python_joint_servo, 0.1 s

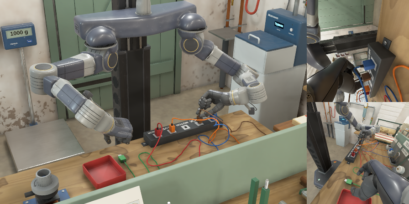R joints 58 94 -93 66 137 -103 -68, 419 -296 126, -42 1 -91, 1 100 1, 24, tips 15 20 124, 15 74 125, 7 43 74, -10 40 66, -22 39 59. L joints 54 57 -77 90 127 -107 -152, 340 101 80, -4 -86 -51, 100 0 -7, 3, tips 15 -34 124, 16 -59 125, 6 -44 74, -10 -40 66, -21 -39 59. Torso joints 469. Base. Camera 1516 -717 900, -78 40 -48, 46 89 0
right.servo_j([1.010, 1.644, -1.617, 1.153, 2.392, -1.804, -1.186])
right.gripper.move(0.024)
right.move_thumb(0.015, 0.020, 0.124)
right.move_index(0.015, 0.074, 0.125)
right.move_middle(0.007, 0.043, 0.074)
right.move_ring(-0.010, 0.040, 0.066)
right.move_little(-0.022, 0.039, 0.059)
left.servo_j([0.946, 1.003, -1.344, 1.565, 2.225, -1.870, -2.650])
left.gripper.move(0.003)
left.move_thumb(0.015, -0.034, 0.124)
left.move_index(0.016, -0.059, 0.125)
left.move_middle(0.006, -0.044, 0.074)
left.move_ring(-0.010, -0.040, 0.066)
left.move_little(-0.021, -0.039, 0.059)
torso.move(0.469)
base.move(0.000, 0.000, 0.000)

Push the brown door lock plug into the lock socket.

left.servo_j([0.945, 1.000, -1.346, 1.563, 2.220, -1.870, -2.653])
left.gripper.move(0.000)
left.move_thumb(0.018, -0.062, 0.111)
left.move_index(0.021, -0.031, 0.111)
left.move_middle(0.006, -0.044, 0.071)
left.move_ring(-0.010, -0.041, 0.064)
left.move_little(-0.021, -0.039, 0.057)
